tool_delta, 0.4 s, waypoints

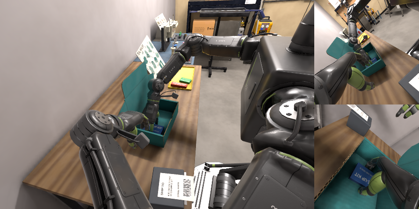R -48 575 505, 0 100 0, -36 0 -93, 69, tips 15 6 125, 23 90 126, 6 89 125, -10 39 64, -21 39 57. L -81 401 324, 7 99 16, -36 17 -92, 63, tips 14 -8 125, 24 -86 125, 6 -86 126, -10 -40 66, -21 -39 60. Base. Camera 592, -3 63 77, 100 5 0

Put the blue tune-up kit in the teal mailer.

R500500480501500500502t500500500i500498500m501505501r500501501l500500502 L500500500500500500501t500500500i500500500m500500500r500500500l500500500 B500500500
